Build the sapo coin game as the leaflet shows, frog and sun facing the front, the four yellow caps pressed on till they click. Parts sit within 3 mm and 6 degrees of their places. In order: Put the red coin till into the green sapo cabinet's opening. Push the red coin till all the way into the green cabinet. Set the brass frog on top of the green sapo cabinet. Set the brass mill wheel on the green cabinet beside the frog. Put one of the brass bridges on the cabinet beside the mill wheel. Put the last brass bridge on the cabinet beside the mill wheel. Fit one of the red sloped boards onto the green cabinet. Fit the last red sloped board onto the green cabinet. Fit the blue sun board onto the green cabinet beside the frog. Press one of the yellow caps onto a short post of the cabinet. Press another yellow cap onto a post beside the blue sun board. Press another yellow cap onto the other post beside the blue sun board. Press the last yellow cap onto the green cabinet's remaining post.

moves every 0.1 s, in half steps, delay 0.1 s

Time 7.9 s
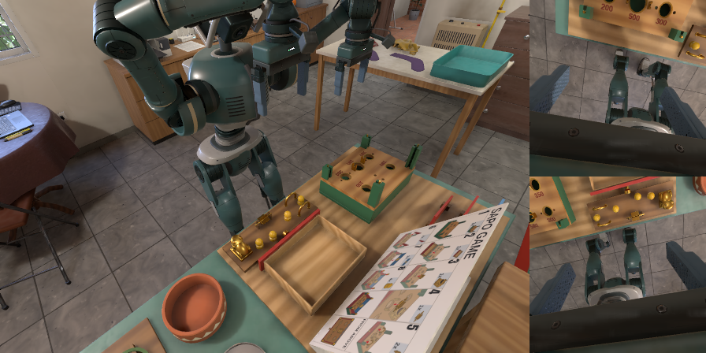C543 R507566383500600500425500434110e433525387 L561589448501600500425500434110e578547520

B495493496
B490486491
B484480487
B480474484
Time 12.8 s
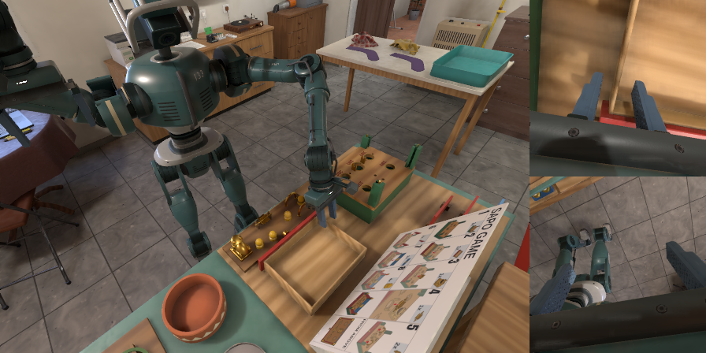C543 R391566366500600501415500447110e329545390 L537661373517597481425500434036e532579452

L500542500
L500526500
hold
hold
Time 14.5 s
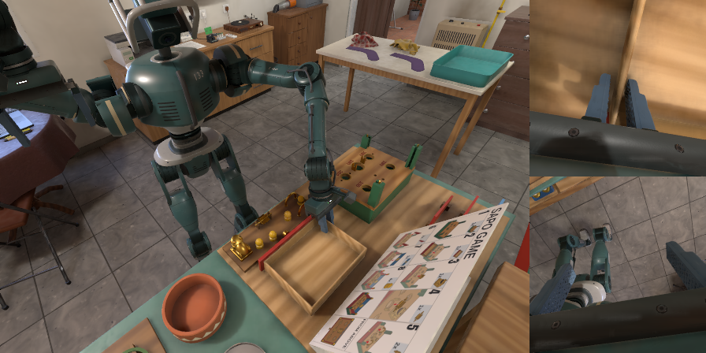C543 R391566366500600501415500447110e329545390 L538667373517597481425500434010e531582452

hold
hold
hold
L500484500
L500456500
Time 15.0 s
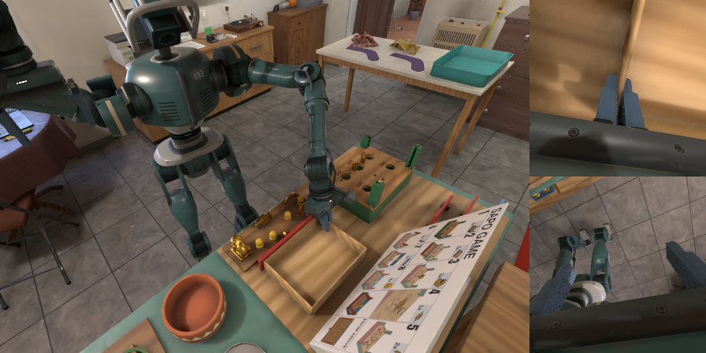C543 R391566366500600501415500447110e329545390 L538667373517597481425500434005e531582452

L498430500
L493416508
L487418525498500502500
L474432553501502504500
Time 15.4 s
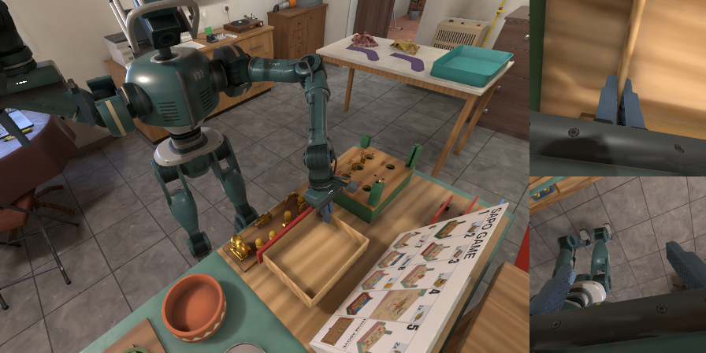C543 R391566366500600501415500447110e329545390 L537653374518597481425501434005e533573457

L462456578503502505500
L453474594504502507500e529466576
L449486603504502507500e525470577
L447490606506502507500e523480577
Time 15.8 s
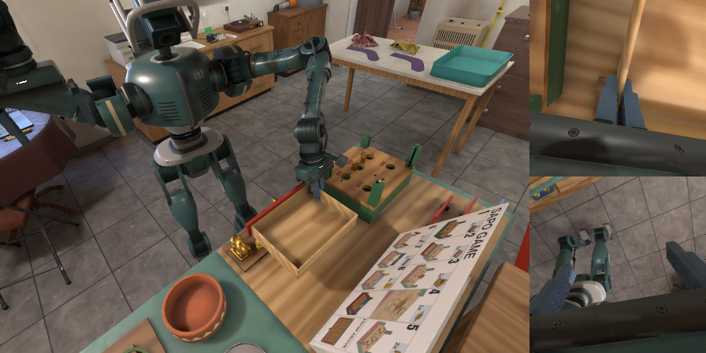C543 R391566366500600501415500447110e329545390 L529644391515598484424501436005e539566472

L447492606506502507500e520490575
L447492607506502507500e524510581
L452492609506502507500
L462492610506502507500
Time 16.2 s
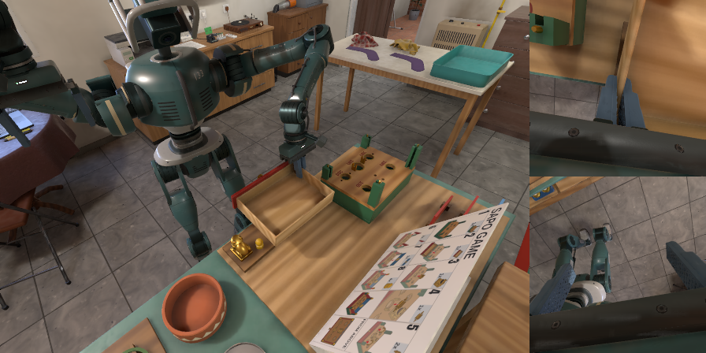C543 R391566366500600501415500447110e329545390 L518642414511599488422501437005e543566488

L483494612503504505500
L506496613503504505500e507548625
L531498608503502505500e497566638
L554502599503500505500e482570633
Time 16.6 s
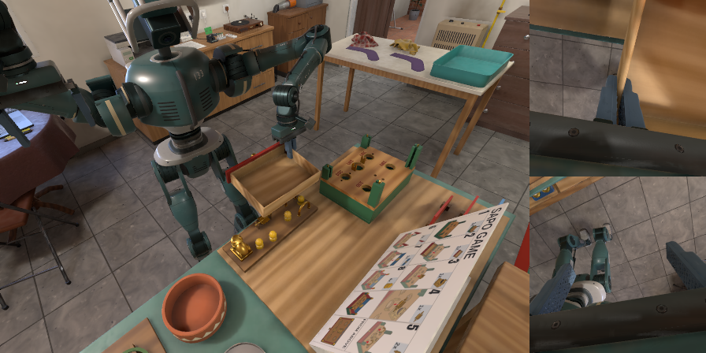C543 R391566366500600501415500447110e329545390 L517641438508599491420501440005e545575513

L568506590503500503500
L577508582503500503500
L582512576
L581520573e452560580
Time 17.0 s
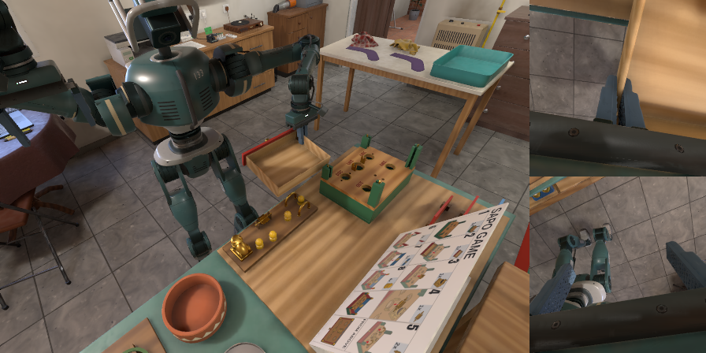C543 R391566366500600501415500447110e329545390 L532642456506600493420501440005e537589537

L577530571500500502500e453556565
L570536569e456546552
L567542563e460536543
L562546560e466528532
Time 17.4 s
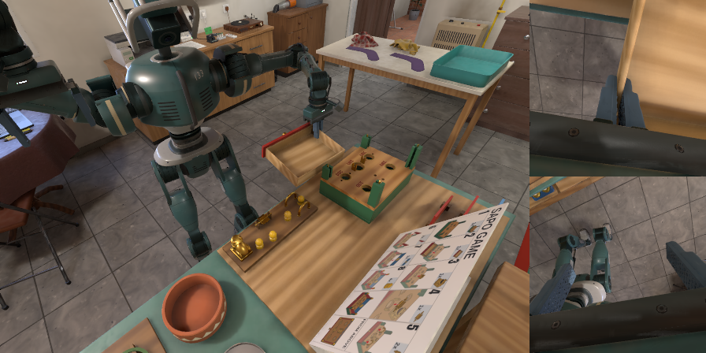C543 R391566366500600501415500447110e329545390 L548649470506600493420501440005e528598549

L554544552e473522524
L547538545
L531526532
L513510514
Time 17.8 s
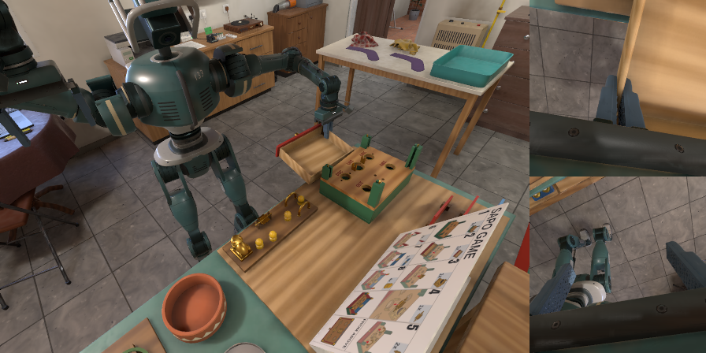C543 R391566366500600501415500447110e329545390 L559658481506600494420501440005e524601553

hold
hold
L498498500
L503498497
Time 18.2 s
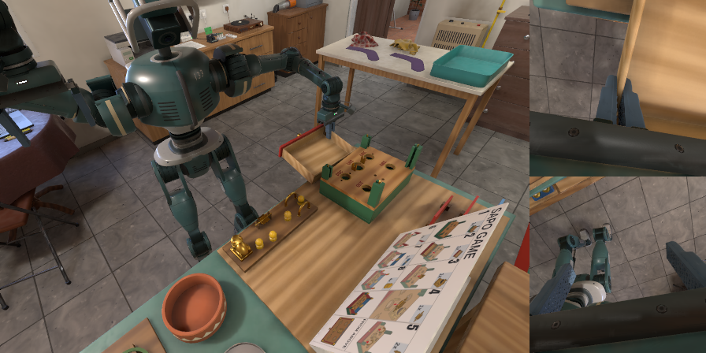C543 R391566366500600501415500447110e329545390 L560658482506600494420501440005e524601553

L510498490500500502500
L513498485
L513498485498500502500e517478486
L510496490
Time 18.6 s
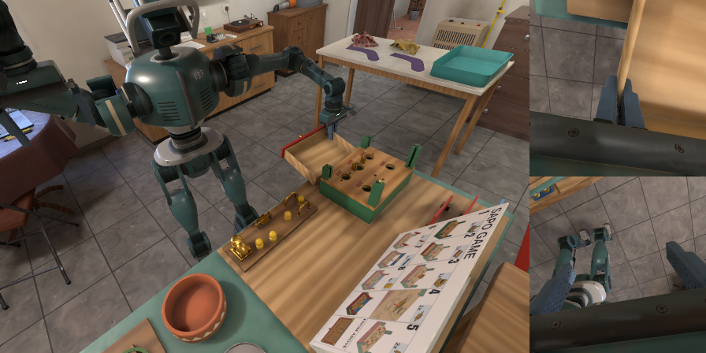C543 R391566366500600501415500447110e329545390 L563658479505600494420501440005e527598550

L511490496
L514488497
L516494499496500499500
L515502495493498497500
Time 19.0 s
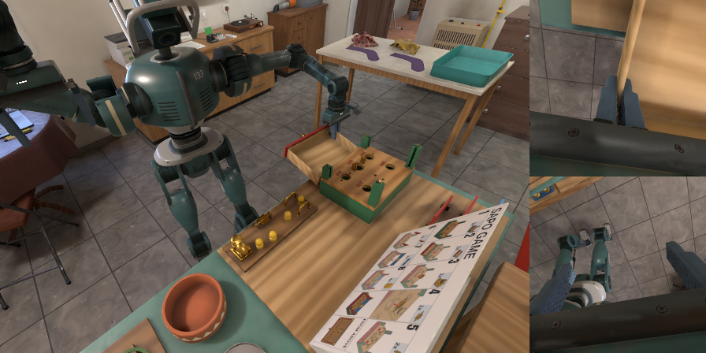C543 R391566366500600501415500447110e329545390 L566657478506600494420501440005e528597549

L514508487493496497500
L512510481493494497500
L514510479493492495500
L511506483493494495500
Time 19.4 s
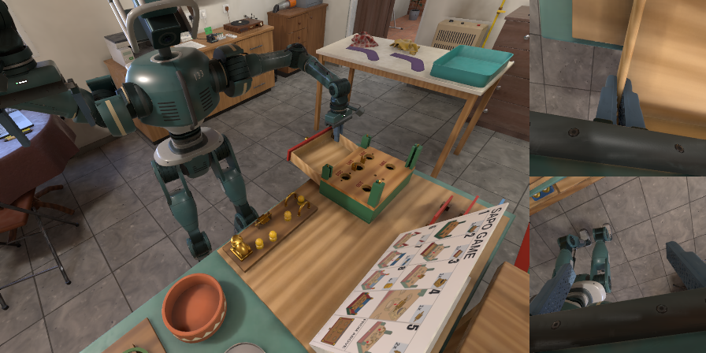C543 R391566366500600501415500447110e329545390 L568659475509599489422500438005e530596547

L505502493
L502500500498496500500
hold
hold
L510508481493494495500
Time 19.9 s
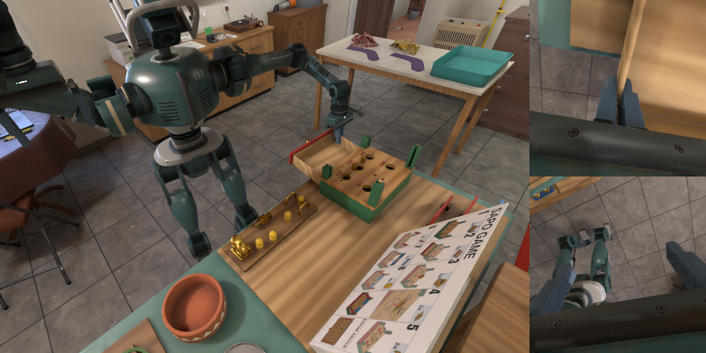C543 R391566366500600501415500447110e329545390 L569660474510599488422500437005e530596547

L523516462488492492500e518482480
L536514449489494494500
L543508444491498496500
L544504446
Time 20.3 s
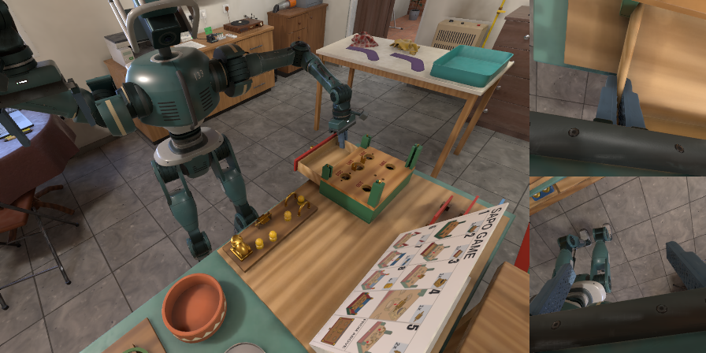C543 R391566366500600501415500447110e329545390 L574663465515597482425500434005e536591540

L535502454496500499500
L520500471
hold
hold
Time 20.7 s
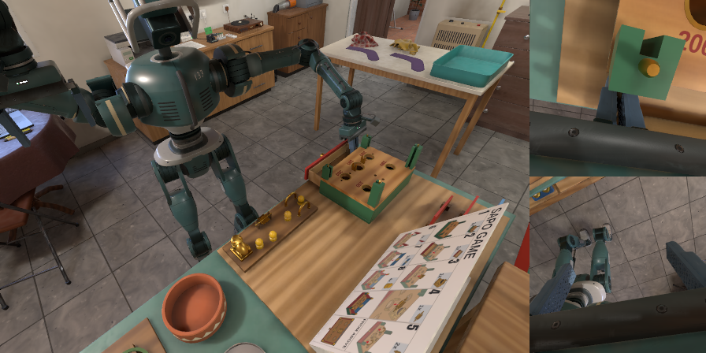C543 R391566366500600501415500447110e329545390 L581663457517597480425500434005e539588533

hold
L500500498500500502531
hold
hold
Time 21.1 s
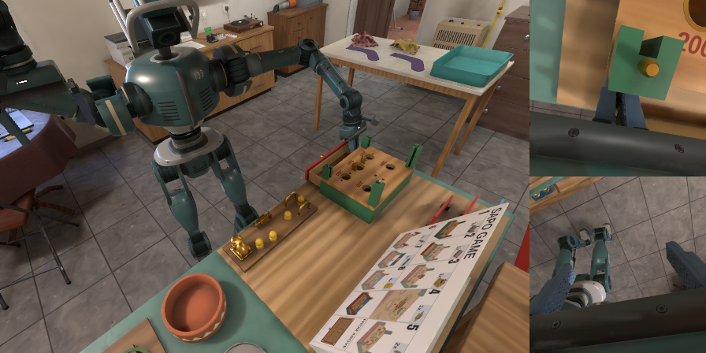C543 R391566367500600501415500447110e329545390 L581663457517597480425500434015e539588533

hold
hold
hold
L500496500
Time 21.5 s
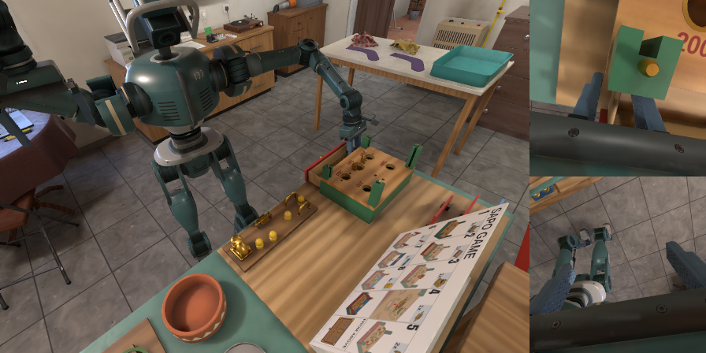C543 R391566366500600501415500447110e329545390 L580663457517597480425499434036e539588533

L500472500
L498446498
L477438499
L454446498
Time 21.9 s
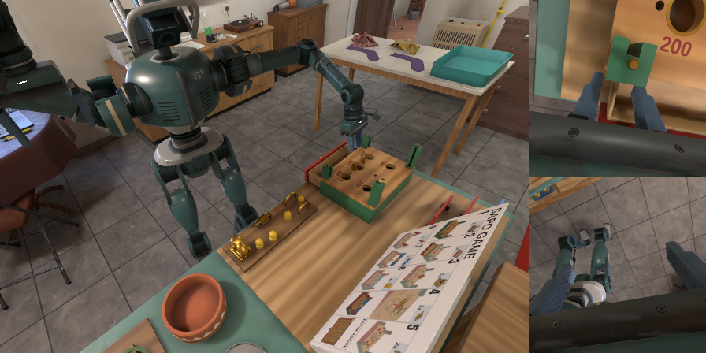C543 R391566366500600501415500447110e329545390 L579654457516597480425499434036e538589535

L425468494
L402492490
L391506489500500500500
L397514487500500498500
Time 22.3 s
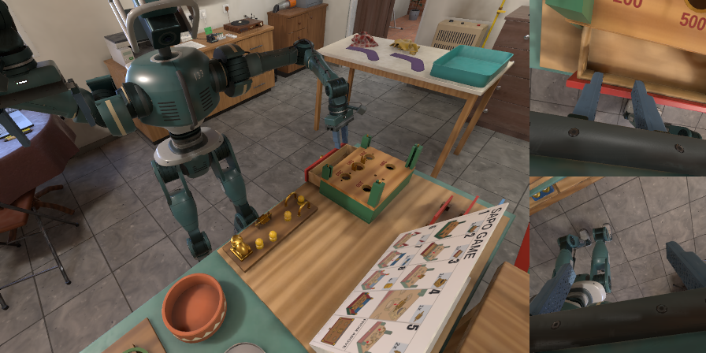C543 R391566366500600501415500447110e329545390 L560651455517597481425500434036e536590540

L425540483
L455564479
L492554471
L518530461
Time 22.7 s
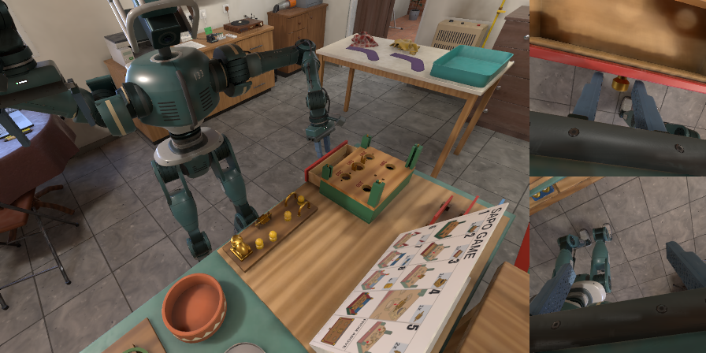C543 R391566366500600501415500447110e329545390 L549661451517597481425500434036e539589535

L534512458
L540502457
L538500459
L531500465
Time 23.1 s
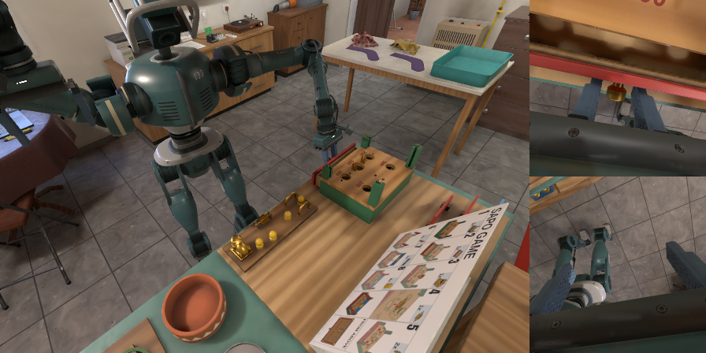C543 R391566366500600501415500447110e329545390 L556662442517597481425500434036e543587525

L525500472
L520498477
L512498487
hold
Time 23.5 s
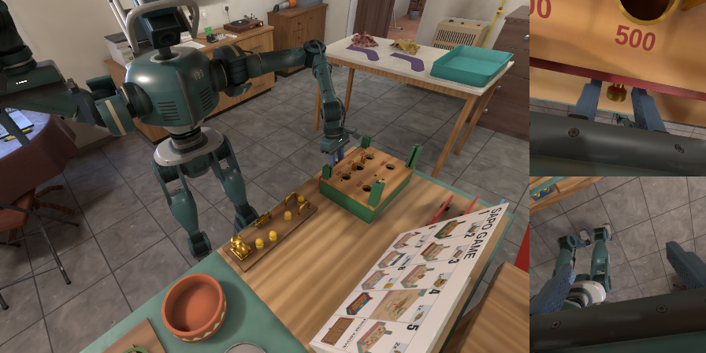C543 R391566367500600500415500447110e329545390 L559662439516597482425500434036e544586520

hold
hold
L505470495497502497526
L500440498
L485422495498500498500e493486516
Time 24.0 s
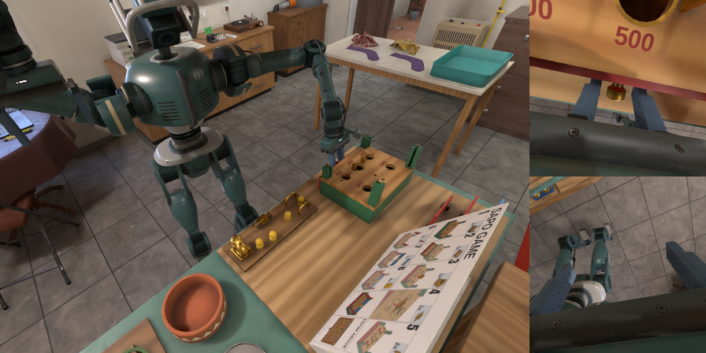C543 R391566366500600501415500447110e329545390 L559659439516597482425500434045e544586522

L468426486e498480500
L445452463502502502500
L427482436505502503500
L418498422505500505500
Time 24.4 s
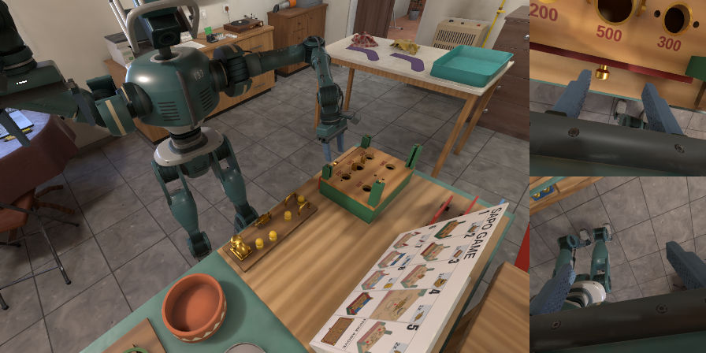C543 R391566367500600501415500447110e329545390 L548646431516597483425500434062e545581515

L415502420505500505500
L418500422505500505500e503476391
L418502422505500505500e495478393
L418500422503500505500e485480391
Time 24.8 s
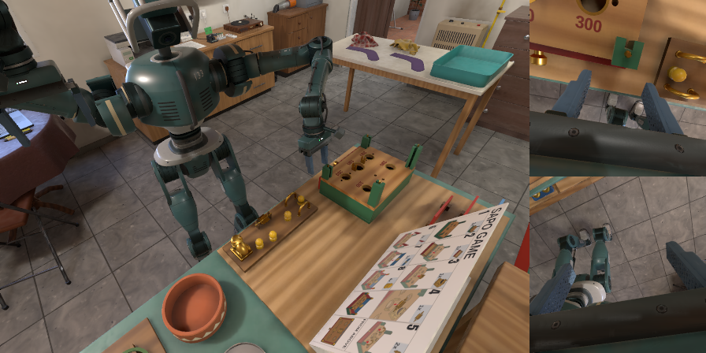C543 R391566366500600500415500447110e329545390 L533646416513598486425501434062e546576491

L418502422505500505500
L417500420505500505500
L418502422505500505500
L418500422503500505500e457498403
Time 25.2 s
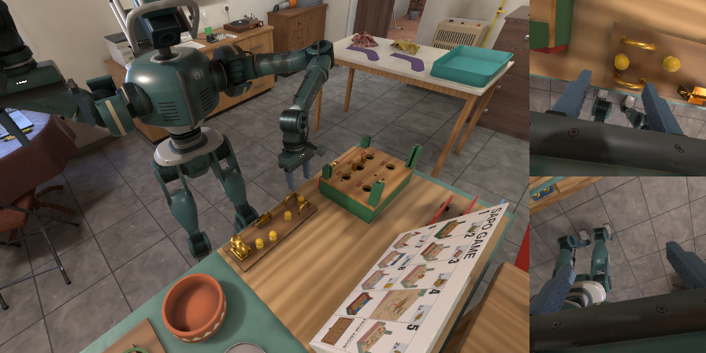C543 R391566366500600501415500447110e329545390 L514646399509599491425501434062e540574468

L418500422503500505500e449500405
L417500420503500505500e441506406
L418502422505500505500e434512410
L420502421505500505500e427514416
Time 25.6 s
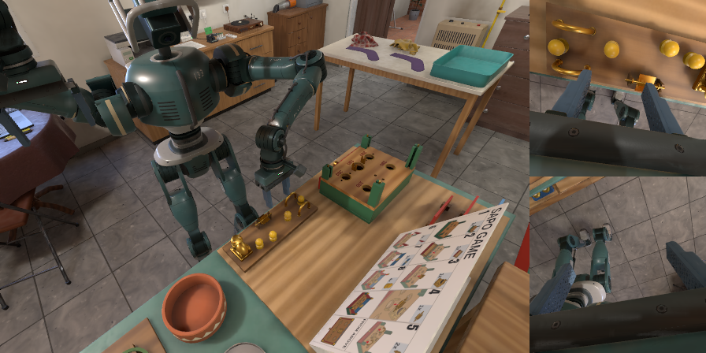C543 R391566366500600501415500447110e329545390 L496647382505600494425500434062e527575448

L418500422503502505500
L420500421503502503500
L422500425503500503500
L435500436503500503500
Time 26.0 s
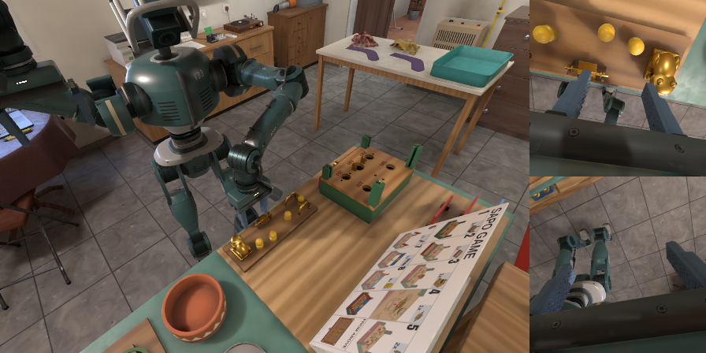C543 R391566366500600501415500447110e329545390 L479647366502600498425500434062e508580432

L449500452503500503500
L474500473
hold
hold
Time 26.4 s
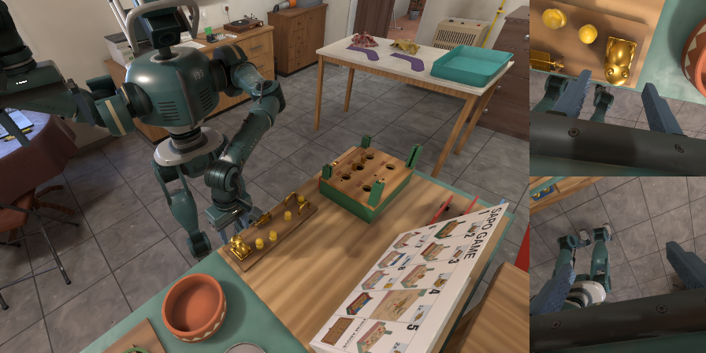C543 R391566366500600501415500447110e329545390 L469647357500600501425500434062e498583426

L502500500
L502506498
L505528495
L511552494500498500500e493524497
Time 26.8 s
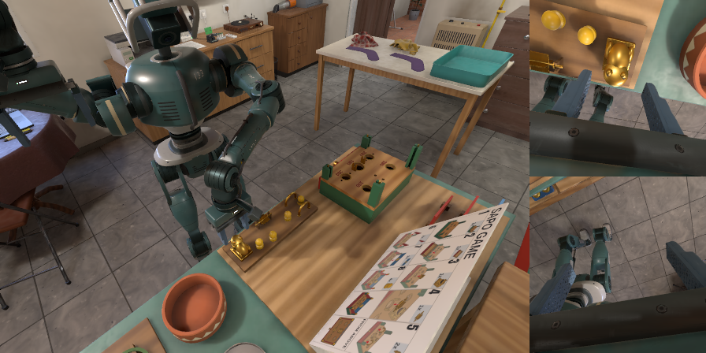C543 R391566366500600501415500447110e329545390 L470648357500600500425500434062e498585426

L509564494e491528498
L505566495
L502560498
L502548500
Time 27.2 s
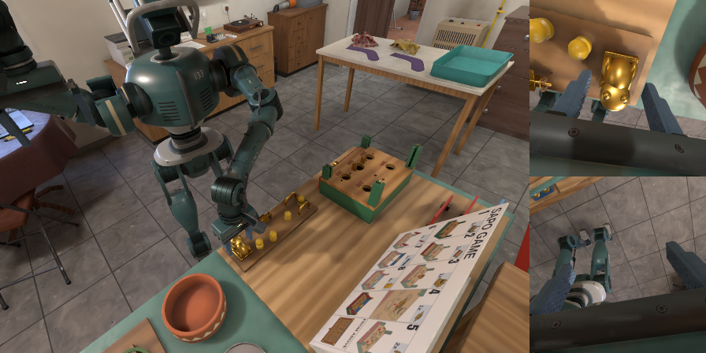C543 R391566366500600501415500447110e329545390 L471661356500600500425500433062e495592425

L500528502
L500510500
hold
hold
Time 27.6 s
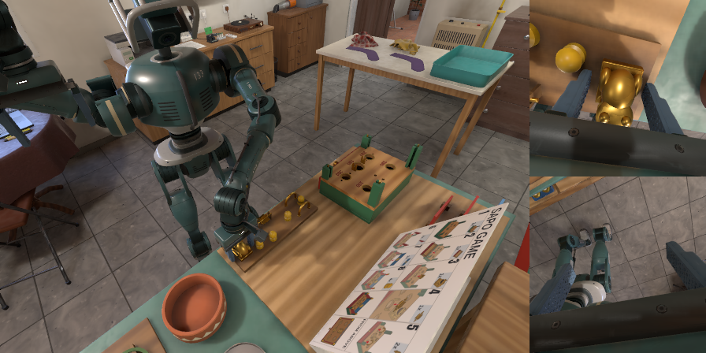C543 R391566366500600501415500447110e329545390 L471666356500600500425500433062e495594425

L500500500500500500460
L500500500500500500460
L500500500500500500460
L500500500500500500460
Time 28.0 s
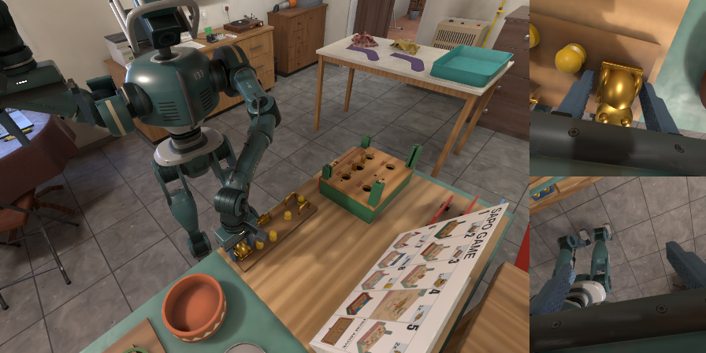C543 R391566366500600501415500447110e329545390 L471667356500600500425500433047e495594425

L500500500500500500460
L500500500500500500490
L500496500500500500490
L500478500500500500490
L504456501
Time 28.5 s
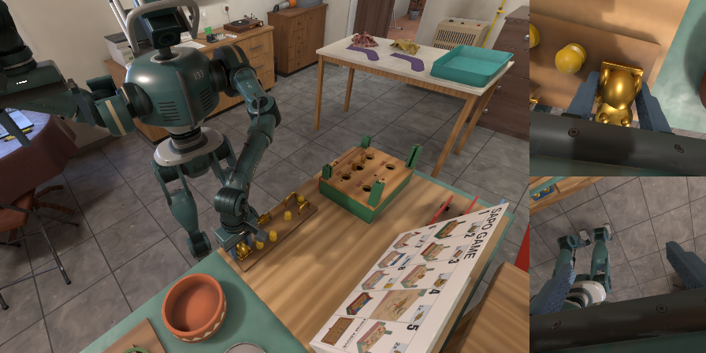C543 R391566366500600501415500447110e329545390 L471666356500600500425500433044e495593425

L522436509
L545428521
L575442533e574454537
L591466544e579466544
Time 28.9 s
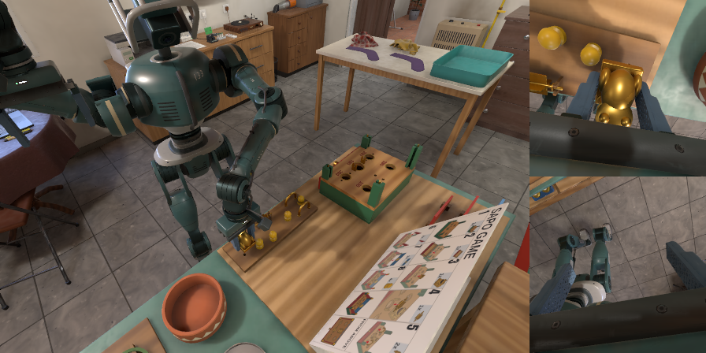C543 R391566366500600501415500447110e329545390 L478653359500600500425500433044e506585430

L600478548e579474553
L600480548
L602478548
L602480548
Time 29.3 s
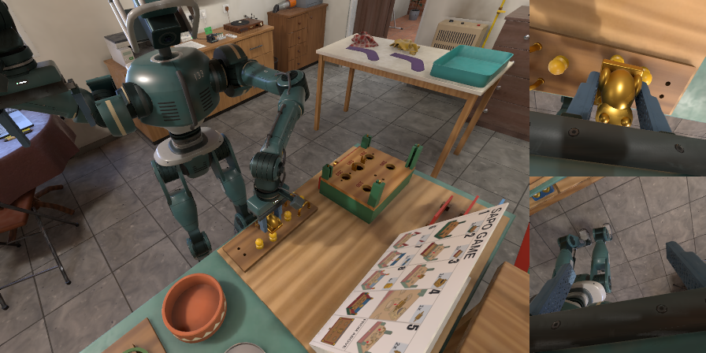C543 R391566366500600501415500447110e329545390 L500649369500600500425500433044e522581442

L602478548e551484555
L602478548
L602480548
L600480548500502500500
